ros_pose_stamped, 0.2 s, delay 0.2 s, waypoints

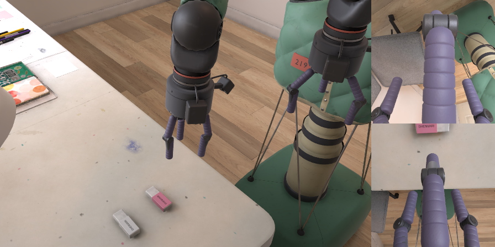R 673 24 114, 11 0 -99, 52 -85 6, 59. L 464 171 190, 0 0 -100, 0 -100 0, 102. Camera 1003 412 598, -50 -58 -64, -76 65 1
right_pose: {position: {x: 0.6732, y: 0.0242, z: 0.1139}, orientation: {x: 0.961, y: 0.269, z: 0.053, w: 0.014}}
right_gripper: {position: 0.0591}
left_pose: {position: {x: 0.4645, y: 0.1709, z: 0.1898}, orientation: {x: 1.000, y: 0.000, z: -0.001, w: 0.000}}
left_gripper: {position: 0.1020}

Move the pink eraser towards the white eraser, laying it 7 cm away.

right_pose: {position: {x: 0.6712, y: 0.0237, z: 0.1155}, orientation: {x: 0.962, y: 0.270, z: 0.050, w: 0.013}}
left_pose: {position: {x: 0.4647, y: 0.1709, z: 0.1897}, orientation: {x: 1.000, y: -0.001, z: -0.001, w: 0.000}}
